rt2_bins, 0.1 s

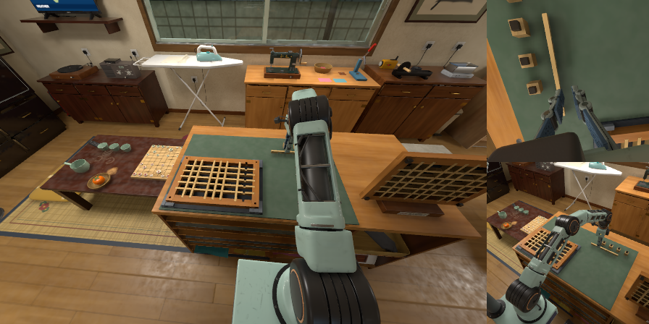R 689 -44 76, -1 0 -100, -99 -14 1, 20. Base. Head 5 48. Camera -1 142 695, 67 6 -74, 9 -100 0

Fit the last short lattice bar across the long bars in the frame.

0 133 123 128 127 128 121 218 128 128 128 128 128
